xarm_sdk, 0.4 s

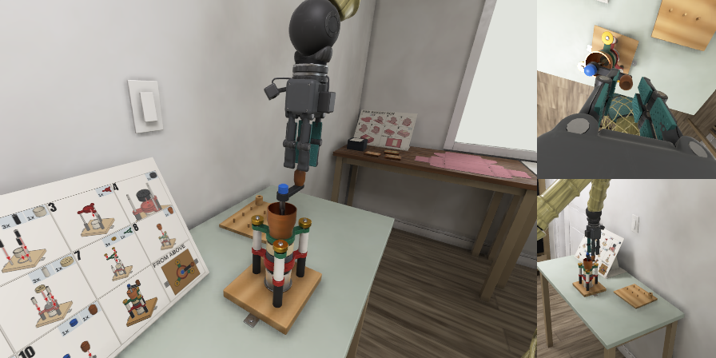R 703 -239 289, 2 2 -100, -53 -85 -3, 34. Base. Camera 769 244 423, 0 -94 -35, -100 -1 3
arm.set_servo_cartesian([702.9, -239.2, 288.9, -178.5, -0.2, -32.0])
arm.set_gripper_position(256)
base.move(0.0, 0.0, 0.0)

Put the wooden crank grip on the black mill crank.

arm.set_servo_cartesian([673.5, -238.7, 361.5, -178.6, -0.3, -32.0])
arm.set_gripper_position(452)
